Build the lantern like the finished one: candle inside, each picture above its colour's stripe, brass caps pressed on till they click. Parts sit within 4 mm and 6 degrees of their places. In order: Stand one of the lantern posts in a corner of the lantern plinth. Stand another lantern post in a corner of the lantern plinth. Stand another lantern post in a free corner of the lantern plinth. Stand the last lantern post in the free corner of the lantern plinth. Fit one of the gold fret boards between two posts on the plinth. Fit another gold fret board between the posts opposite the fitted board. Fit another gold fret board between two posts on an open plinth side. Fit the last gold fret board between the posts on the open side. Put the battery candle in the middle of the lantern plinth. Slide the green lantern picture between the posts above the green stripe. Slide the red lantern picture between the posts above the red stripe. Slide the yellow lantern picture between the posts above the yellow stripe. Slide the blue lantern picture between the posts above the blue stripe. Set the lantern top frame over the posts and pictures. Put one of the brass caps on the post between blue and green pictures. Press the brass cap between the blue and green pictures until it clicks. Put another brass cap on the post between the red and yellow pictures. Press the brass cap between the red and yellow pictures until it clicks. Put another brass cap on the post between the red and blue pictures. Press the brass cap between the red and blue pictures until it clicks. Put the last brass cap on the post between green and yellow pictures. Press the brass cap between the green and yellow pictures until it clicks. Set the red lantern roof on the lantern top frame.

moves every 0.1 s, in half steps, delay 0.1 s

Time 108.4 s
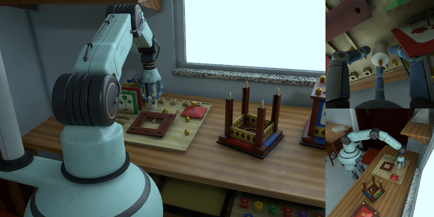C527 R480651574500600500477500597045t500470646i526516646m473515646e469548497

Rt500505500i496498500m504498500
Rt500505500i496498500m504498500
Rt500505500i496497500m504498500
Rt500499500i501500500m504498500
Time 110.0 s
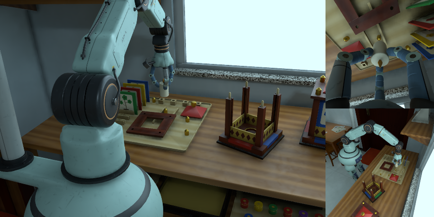C527 R500628557500600500477500597032t500477646i521512646m479512646e478523484

R588476428
R590478426498500498500
R591478423
R590476424
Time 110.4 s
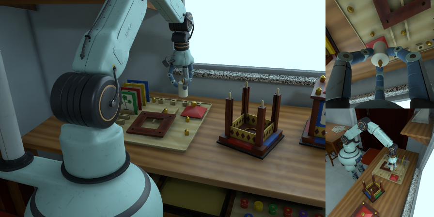C527 R517624543500600500476500597032t500477646i521512646m479512646e484517477

R590476426
R590478426
R590478426
R590478426
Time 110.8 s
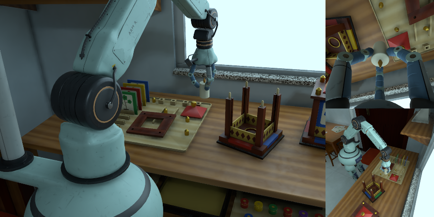C527 R537619527500600500476500597032t500477646i521512646m479512646e492511467

R590476426
R590478424
R590478424
R586484428
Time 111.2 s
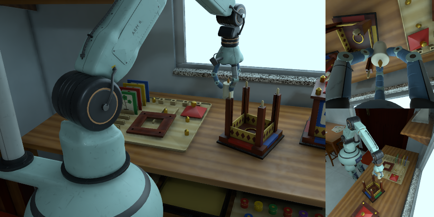C527 R556614511499600500476500597032t500477646i521512646m479512646e501509459

R579492435
R561508448498500498500
R538522468
R518522485
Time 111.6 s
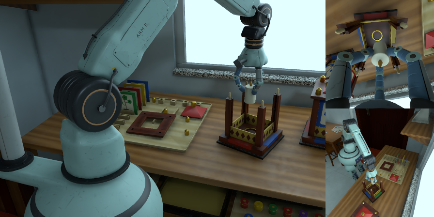C527 R572614498500600499476500597032t500477646i521512646m479512646e508511453

R506512497
hold
hold
R500504500
